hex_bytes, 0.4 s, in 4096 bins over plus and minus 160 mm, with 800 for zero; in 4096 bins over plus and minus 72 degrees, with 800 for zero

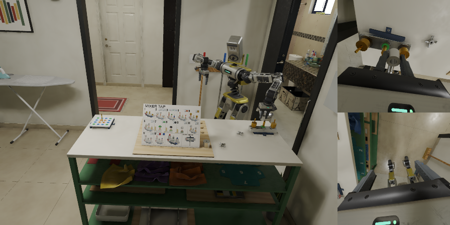R 355 664 2056, 0 100 0, -39 0 92, 110. L 775 775 1539, 0 99 13, -100 0 2, 33. Base. Camera 927, 1 44 90, 100 -3 0

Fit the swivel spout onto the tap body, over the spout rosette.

8038068038008008000007FE8217FE800800800C976E07FA83F
